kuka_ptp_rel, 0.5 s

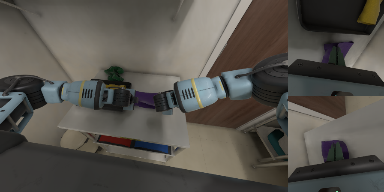R joints 122 8 -127 100 57 -79 14, 541 -103 32, 55 -35 -76, -83 -10 -56, 2. L joints 102 37 -102 113 37 -68 0, 539 126 31, 58 -8 -81, 82 2 58, 2. Torso joints 431. Base. Head 8 50. Camera 177 11 517, 64 9 -76, 15 -99 0

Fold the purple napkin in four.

R: PTP_REL {A1 -0.13, A2 0.00, A3 -0.07, A4 0.01, A5 -0.08, A6 0.01, A7 0.06}
R: GRIP(16.8)
L: PTP_REL {A1 -0.09, A2 0.02, A3 -0.01, A4 -0.03, A5 -0.02, A6 0.07, A7 0.00}
L: GRIP(16.8)
